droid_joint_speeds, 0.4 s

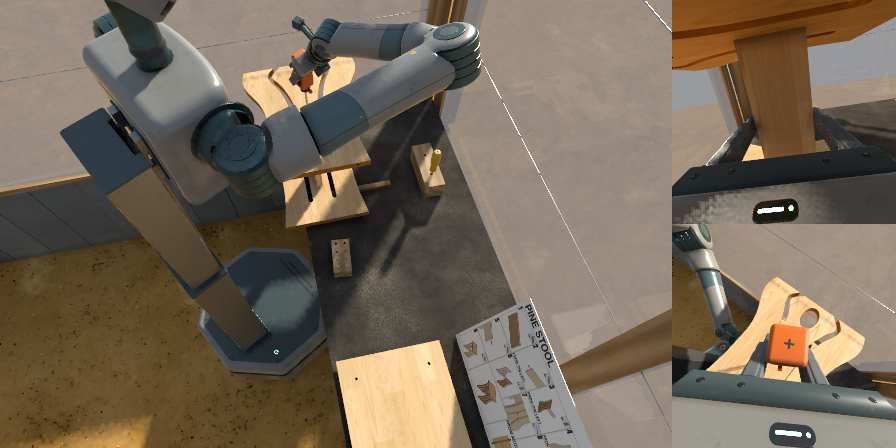R joints 99 18 -111 123 74 -36 21, 439 121 1176, -1 58 -82, 100 1 0, 42. L joints 1 35 -73 92 70 49 -47, 419 81 883, 87 -49 1, -49 -87 -1, 100. Torso joints 935. Base. Camera -110 -730 2099, 29 39 -88, 75 -66 -5

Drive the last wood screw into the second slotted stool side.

[-0.01, 0.01, 0.00, 0.01, -0.01, 0.00, 0.00, 0.75, 0.00, 0.00, 0.00, 0.00, 0.00, 0.00, 0.00, 0.30, 0.000, 0.000, 0.000, 0.000]
